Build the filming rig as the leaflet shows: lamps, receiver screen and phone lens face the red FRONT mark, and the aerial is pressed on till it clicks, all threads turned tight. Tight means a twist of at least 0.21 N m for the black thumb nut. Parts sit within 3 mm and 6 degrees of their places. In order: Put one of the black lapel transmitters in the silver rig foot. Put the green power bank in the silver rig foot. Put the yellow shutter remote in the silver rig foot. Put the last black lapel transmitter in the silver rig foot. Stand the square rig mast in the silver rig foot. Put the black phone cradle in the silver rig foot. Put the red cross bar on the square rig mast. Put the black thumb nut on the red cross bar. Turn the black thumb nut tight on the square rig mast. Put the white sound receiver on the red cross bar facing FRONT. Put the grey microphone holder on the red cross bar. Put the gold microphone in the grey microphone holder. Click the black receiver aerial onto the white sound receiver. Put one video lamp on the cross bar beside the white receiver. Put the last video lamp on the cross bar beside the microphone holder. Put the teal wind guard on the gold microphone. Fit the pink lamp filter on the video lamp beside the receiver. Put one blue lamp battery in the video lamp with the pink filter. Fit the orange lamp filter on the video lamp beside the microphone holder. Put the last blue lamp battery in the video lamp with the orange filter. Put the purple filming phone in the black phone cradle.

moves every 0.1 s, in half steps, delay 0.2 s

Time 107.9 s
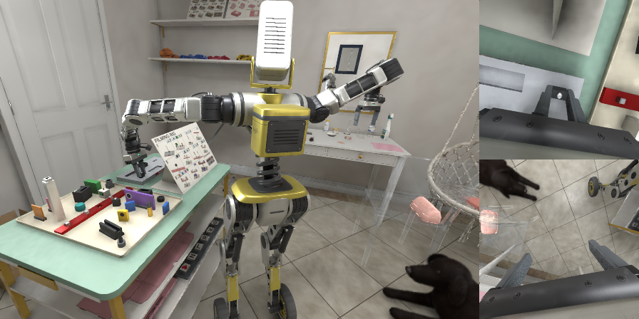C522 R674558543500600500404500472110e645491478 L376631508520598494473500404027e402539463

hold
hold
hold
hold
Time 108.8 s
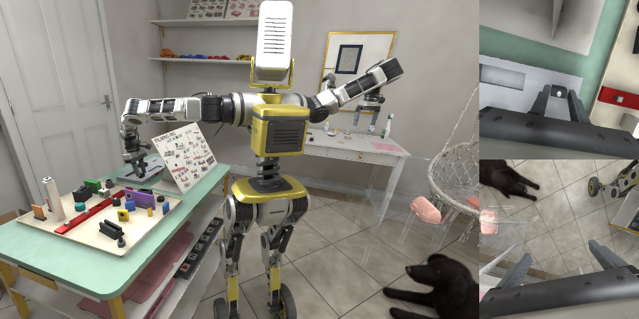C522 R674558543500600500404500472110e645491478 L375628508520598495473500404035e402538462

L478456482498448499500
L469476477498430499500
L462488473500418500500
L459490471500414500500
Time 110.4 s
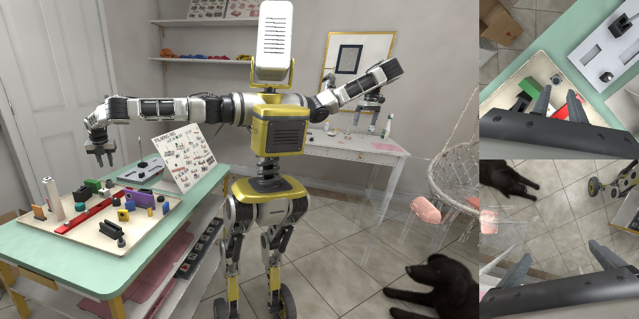C522 R674558543500600500404500472110e645491478 L345608486492598519592500539031e402532432

L462498466500416500500
L468518472499432502500
L476538481499452502500
L486550487500472500500
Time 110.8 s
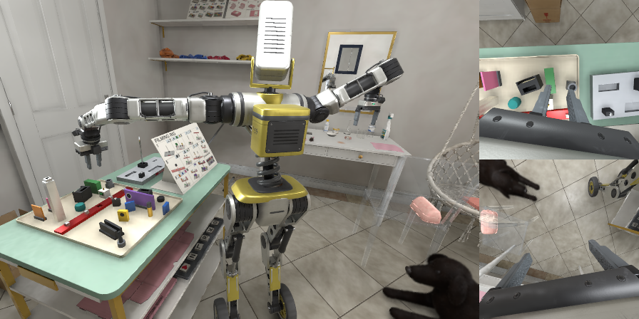C522 R674558543500600500404500472110e645491478 L336607478482598510549500587031e402532433

L494550494500488500500e494506529
L498532499e497502521
L499512502
hold
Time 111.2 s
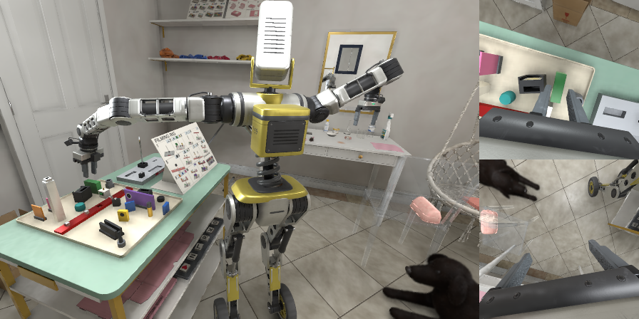C522 R674558543500600500404500472110e645491478 L332617474480598505526500597031e401534440

hold
L502500501
hold
hold
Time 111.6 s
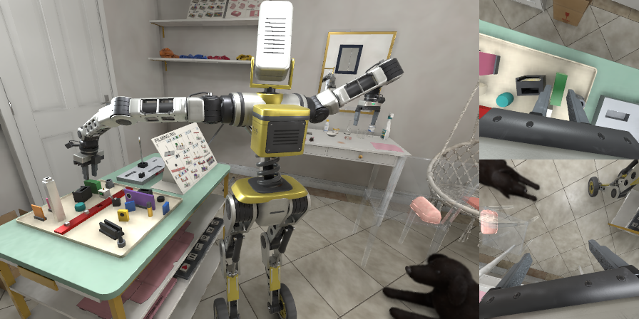C522 R674558543500600500404500472110e645491478 L332619475480598505526500597031e401534441

hold
L500512500
L501528498
L501542498
L501546498
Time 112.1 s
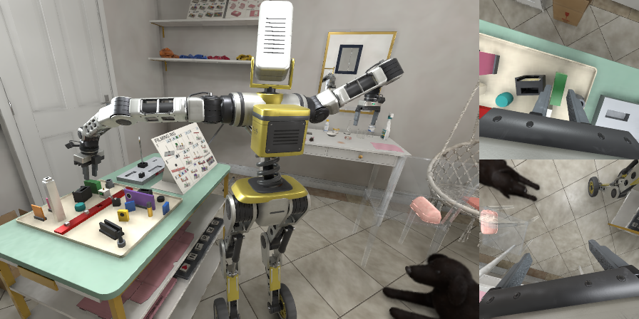C522 R674558543500600500404500472110e645491478 L332620475480598505526500597031e401535442

L500534500
L500518500
hold
hold
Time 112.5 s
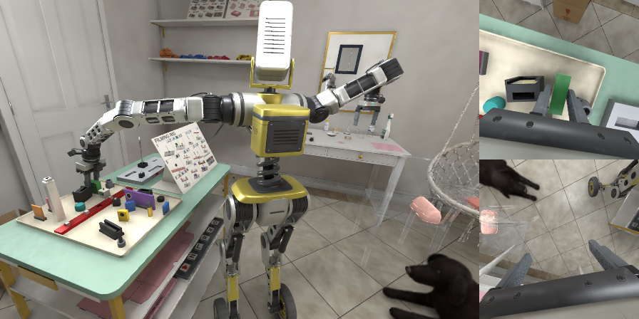C522 R674558543500600500404500472110e645491478 L332628474480598505526500597031e401539447

L499500502500500500469
hold
L500500500
hold
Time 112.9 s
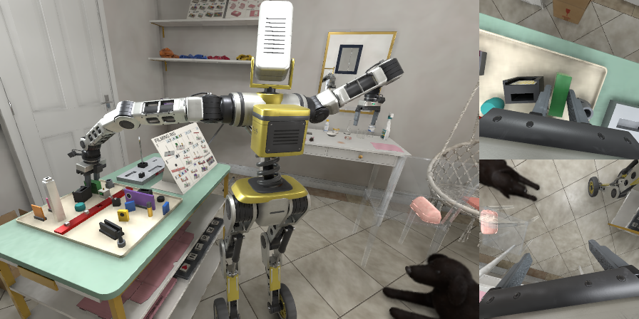C522 R674558543500600500404500472110e645491478 L332629474480598505526500597026e401539447

hold
hold
L500486500
L502470504500504500500
L508448514500516500500
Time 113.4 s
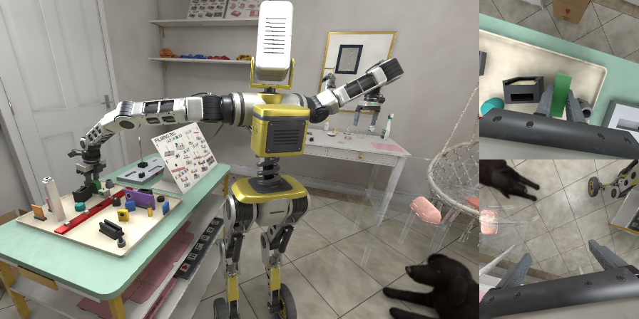C522 R674558543500600500404500472110e645491478 L332629474480598505526500597024e401539447

L516436528500530500500
L526442550500550500500
L535456567500568500500
L541466573501576498500
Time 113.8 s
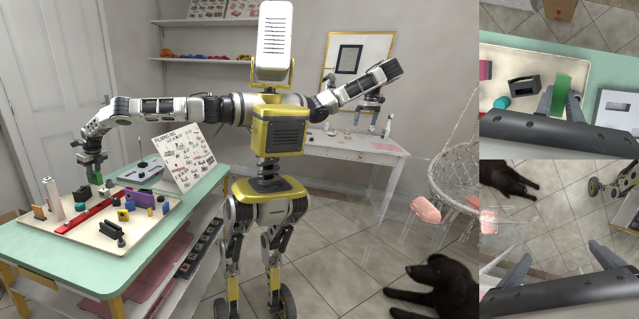C522 R674558543500600500404500472110e645491478 L335617479481598508542500591024e401534440

L543470574501578498500
L544476575500580500500
L543482576500580500500
L543488574500580500500
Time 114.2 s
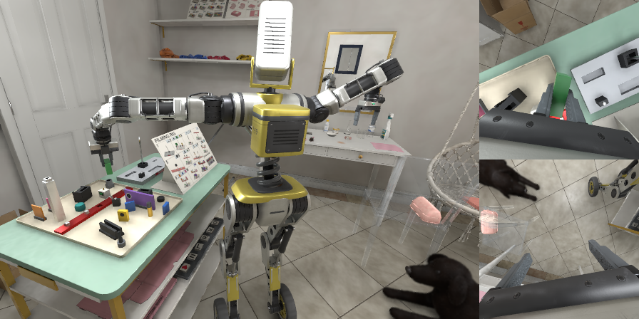C522 R674558543500600500404500472110e645491478 L344610495489598517585500552024e401533440

L542496571500578500500
L538514562501568498500
L532532549501554498500
L518548529500534500500
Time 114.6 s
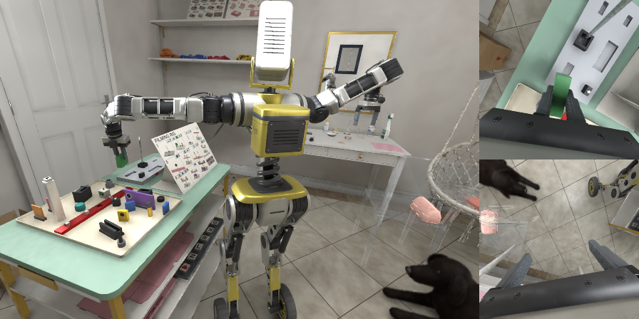C522 R674558543500600500404500472110e645491478 L353609511501598520600500494024e400533449

L506552513501516503500
L502536504
L502518501500502500500
L498508499
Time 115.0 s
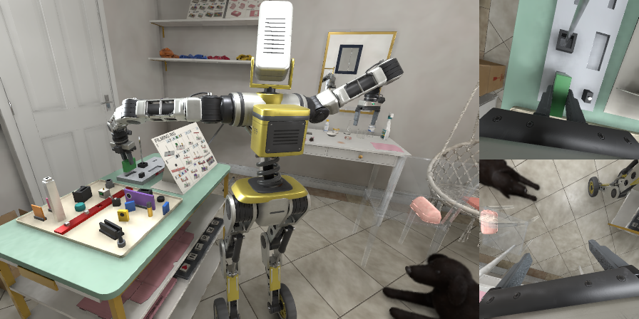C522 R674558543500600500404500472110e645491478 L357619517505598520596500472024e401537458

L500506500
L500504500
L500502500
hold
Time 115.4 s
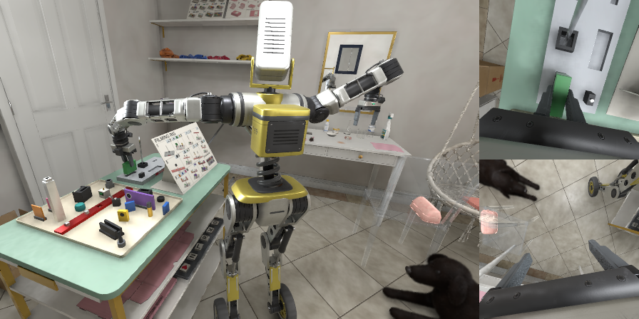C522 R674558543500600500404500472110e645491478 L357621517506598520596500472024e401539460

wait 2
L500500500
L500504500
L500508500500498500500
L500510500
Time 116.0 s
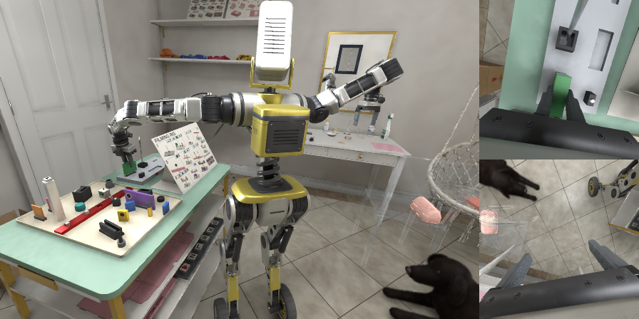C522 R674558543500600500404500472110e645491478 L357622517505598520596500472024e402539460

L500510500
L498510499
L498510499
L500510500
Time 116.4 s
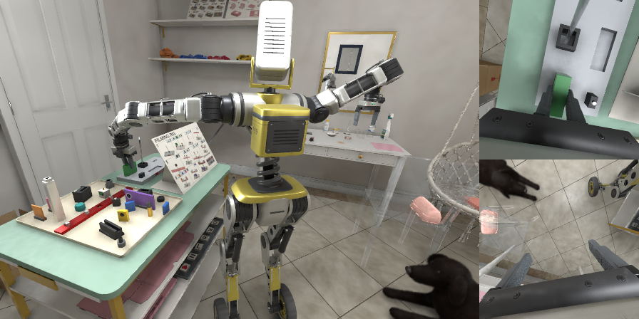C522 R674558543500600500404500472110e645491478 L357624517505598520596500473024e402540461

L500510500
L500510500
L500508500
hold
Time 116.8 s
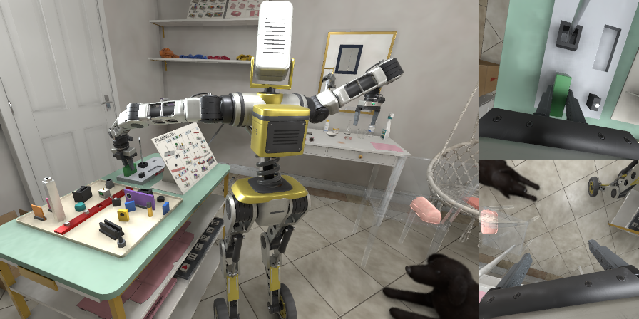C522 R674558543500600500404500472110e645491478 L357627517505598520596500473024e402542462

hold
hold
L500502500500500500510
L500502500500500500507
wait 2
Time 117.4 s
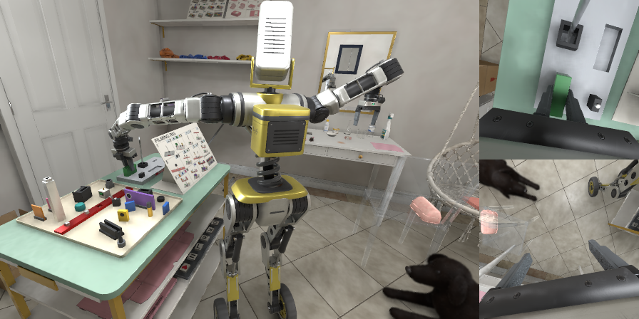C522 R674558543500600500404500472110e645491478 L357627517505598520596500473029e402542462

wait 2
L500488500
L501472498
L500450496
L504434489497500501523e491458464
